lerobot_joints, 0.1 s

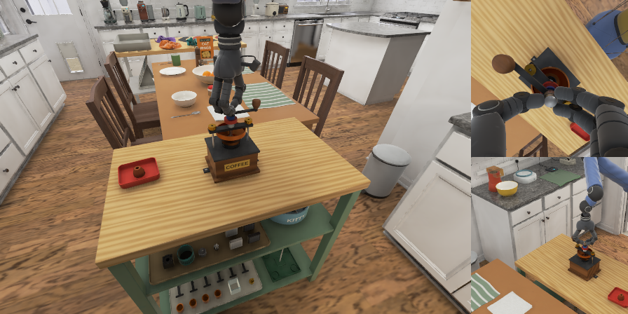R joints 131 17 -118 96 -72 37 16, 763 -19 224, -1 0 -100, -86 51 0, 13, tips 0 -19 158, 15 17 160, -15 17 160. Torso joints 497. Base. Head -3 38. Camera 143 -7 525, 79 -3 -62, -4 -100 0
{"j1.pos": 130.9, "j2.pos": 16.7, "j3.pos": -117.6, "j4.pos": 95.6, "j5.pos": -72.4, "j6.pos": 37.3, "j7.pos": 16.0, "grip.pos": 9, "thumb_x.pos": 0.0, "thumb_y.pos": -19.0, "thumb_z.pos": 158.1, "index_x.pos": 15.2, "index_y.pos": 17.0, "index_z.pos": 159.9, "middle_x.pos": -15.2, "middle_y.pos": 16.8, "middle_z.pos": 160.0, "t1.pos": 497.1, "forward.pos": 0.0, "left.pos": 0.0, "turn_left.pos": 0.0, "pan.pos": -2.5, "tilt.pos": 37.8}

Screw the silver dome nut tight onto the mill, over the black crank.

{"j1.pos": 129.1, "j2.pos": 17.5, "j3.pos": -114.6, "j4.pos": 95.6, "j5.pos": -75.5, "j6.pos": 35.6, "j7.pos": 40.0, "grip.pos": 0, "thumb_x.pos": 0.0, "thumb_y.pos": -8.6, "thumb_z.pos": 153.0, "index_x.pos": 15.2, "index_y.pos": 6.9, "index_z.pos": 155.1, "middle_x.pos": -15.2, "middle_y.pos": 7.6, "middle_z.pos": 155.1, "t1.pos": 496.2, "forward.pos": 0.0, "left.pos": 0.0, "turn_left.pos": 0.0, "pan.pos": -2.4, "tilt.pos": 37.9}
